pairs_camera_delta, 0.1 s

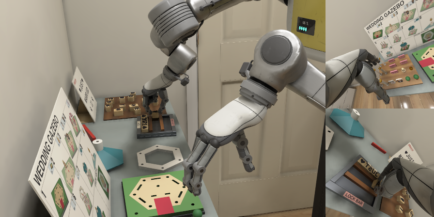R -28 8 1357, 4 81 59, -100 6 -3, 9, tips 16 33 134, 17 69 135, 7 49 67, -12 47 60. L 104 117 675, 5 92 40, 91 -21 36, 104, tips 9 10 133, 25 -112 135, 6 -113 135, -11 -113 131. Base. Camera 596, -5 -92 -39

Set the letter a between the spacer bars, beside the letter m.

R: position x=+1 y=+10 z=+6 rotation rx=+0.4 ry=+0.4 rz=+0.2 grip=-9 thumb thumb_x=+0 thumb_y=+11 thumb_z=-3 index index_x=+1 index_y=-11 index_z=-3 middle middle_x=+0 middle_y=-1 middle_z=+1 ring ring_x=+0 ring_y=+0 ring_z=+0 | L: position x=+0 y=+0 z=+0 | base forward=+0 left=+0 turn_left=+0.0
